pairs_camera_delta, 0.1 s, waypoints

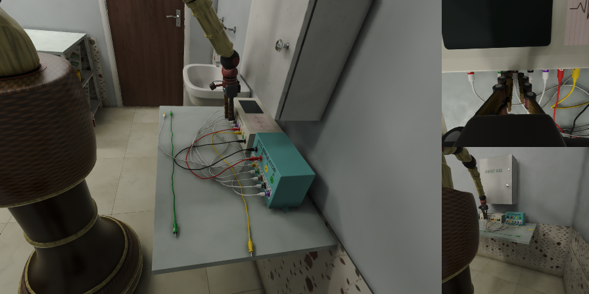R 45 -155 1113, 2 78 63, 20 61 -77, 10. Base. Camera 604, 11 -79 -60

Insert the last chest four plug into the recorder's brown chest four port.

position x=+3 y=-3 z=+1 rotation rx=+0.5 ry=+0.4 rz=-0.7 grip=-10 | base forward=+1 left=+0 turn_left=+0.0
